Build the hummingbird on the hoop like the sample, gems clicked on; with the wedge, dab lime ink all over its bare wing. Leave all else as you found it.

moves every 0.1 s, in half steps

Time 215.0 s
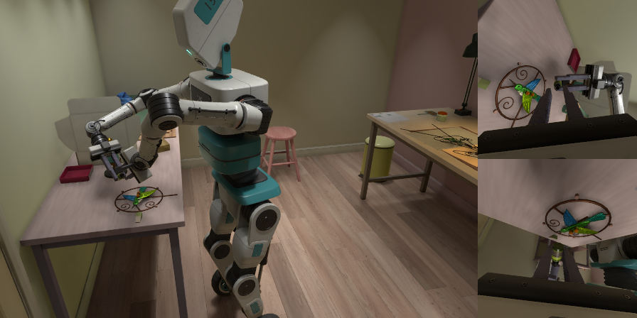C525 R368671565554558439574500567024e386610653 L377660555445556562449419528029e444568470

hold
L500500500510490490500
L498500500522478476500
L498500500537464461500
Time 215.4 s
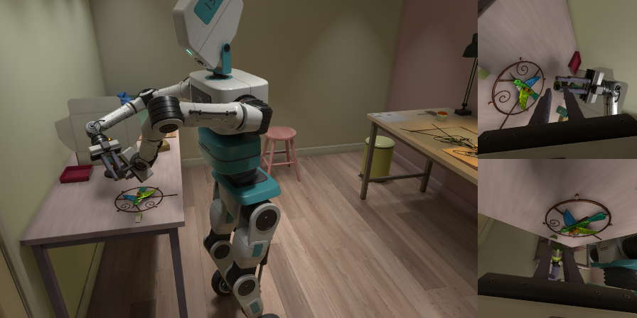C525 R368671565554558439574500567024e386610653 L377659555444556562437424512029e445570469

L500500500547452447500
L500500502553446441500
L500502502555444439500
L498502500557442439500
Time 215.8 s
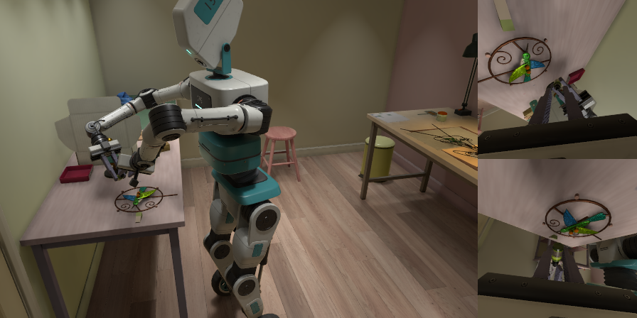C525 R368671565554558439574500567024e386610653 L377660555445556561417465457029e446574465

L500500500557442439500
L500500500555444441500
L500500502555444441500
L498500502555444439500
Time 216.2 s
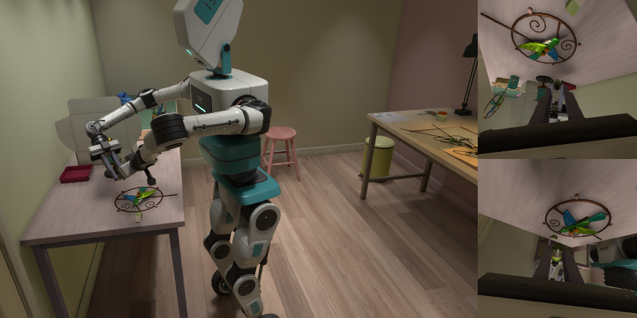C525 R368671565554558439574500567024e386610653 L377660556444557561443527423029e448579462

L498502500557444439500
L498500500555444443500
L498502502549448447500
L492508510535464461500
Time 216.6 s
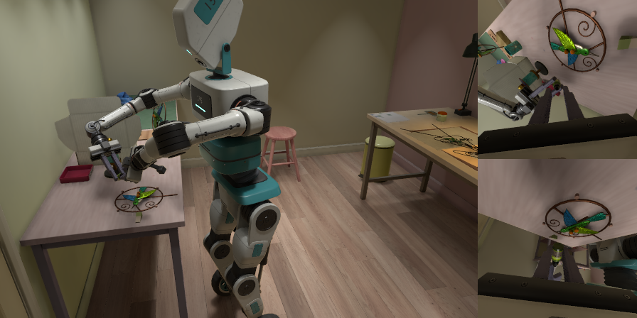C525 R368671565554558439574500567024e386610653 L376660556444557560495571429029e449584460

L486514516520480478500
L484518520508490492500
L482518520
L482516518500500500500
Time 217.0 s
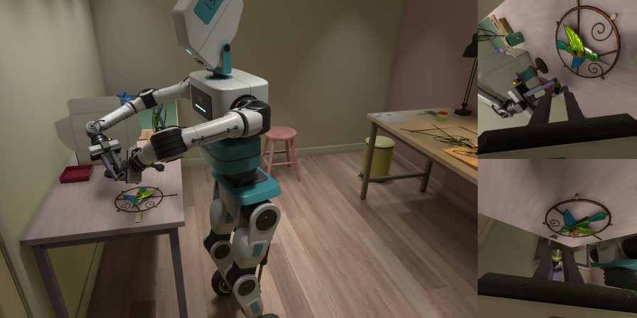C525 R368671565554558439574500567024e386610653 L372664560444557560505575434029e446589463

L486514516500502500497
L492510510
hold
L500500500500500500497
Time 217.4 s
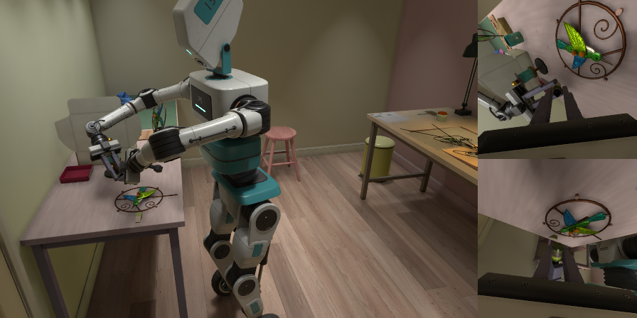C525 R368671565554558439574500567024e386610653 L371666562445557561504575434023e444591466

hold
L500500498500500500497
hold
L500500500500500500497
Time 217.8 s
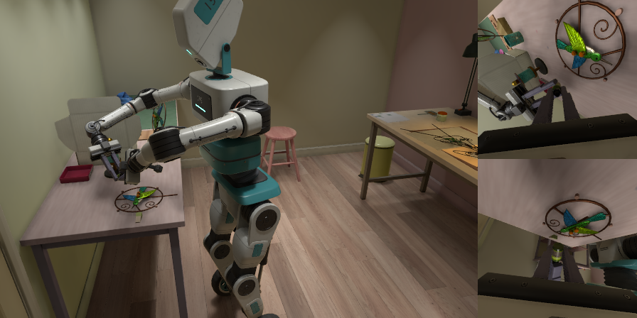C525 R368671565554558439574500567024e386610653 L371666562445557561504575434018e444591466

hold
L500500500500498500497
hold
hold
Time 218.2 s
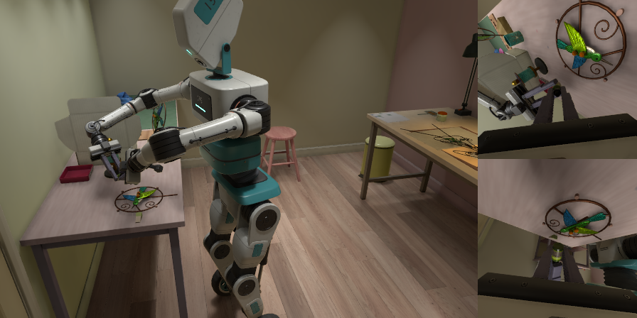C525 R368671565554558439574500567024e386610653 L371666562444557560505575434018e444591466

L500500500496504504500
L500500500478524526497
L500500500457544547500
L500500500447552555500
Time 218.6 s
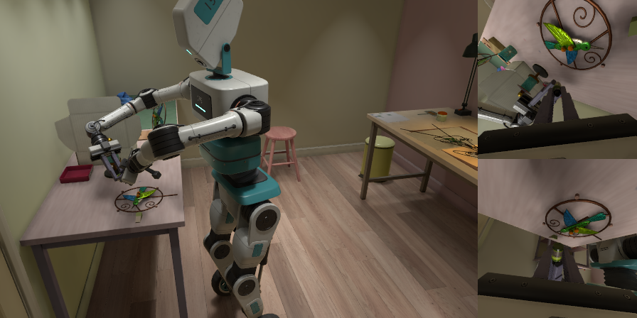C525 R368671565554558439574500567024e386610653 L371666562444556561472556422017e444589467

L500500500445552555500
R500500500 L500500500447552555500
L500500500447554557500
L500502500447554557500
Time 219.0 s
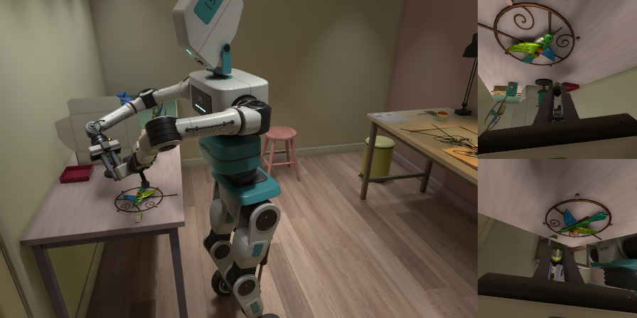C525 R368671565554558439574500567024e386610653 L371666562444556561427502431017e442584470

L500500500447552555500
L500500500447552555500
L500500500445554555500
L500500498445554555500
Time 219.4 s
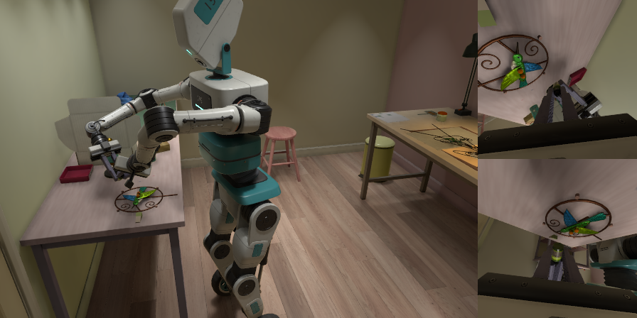C525 R368671565554558439574501567024e386610653 L371666562444557561419447475017e440578474

L500500500447552555497
L500500500447552557500
L500500502451550553511
L500500500470532532500
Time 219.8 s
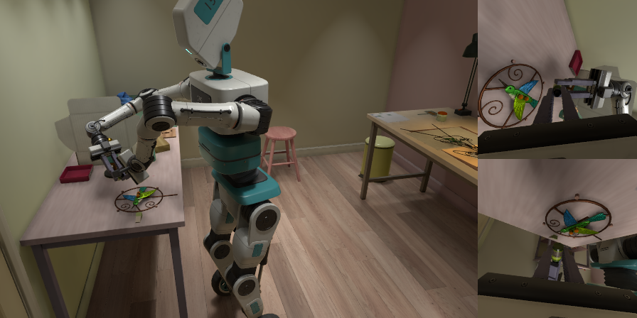C525 R368671565554558439575501567024e386610653 L371666562444556561447419526018e438572480

hold
L500500500
L502498498500500500500
L512488488
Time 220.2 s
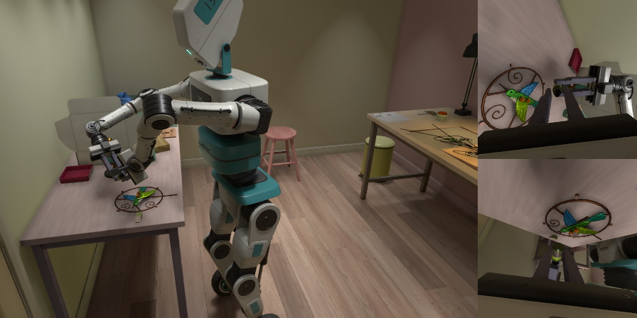C525 R368671565554558439574500567024e386610653 L371665561444557561449419529029e438571480

L524476474
L528470468
L528474472
L516484484
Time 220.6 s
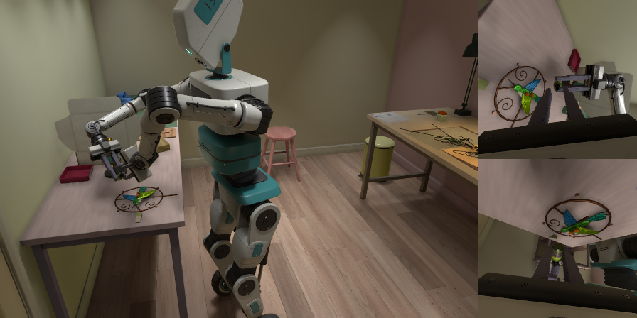C525 R368671565554558439574500567024e386610653 L377659555444557561449419528029e443565475

hold
hold
hold
R516502492506504500500 L496492490502496500500
R530506482514510498500 L488482478506492500500
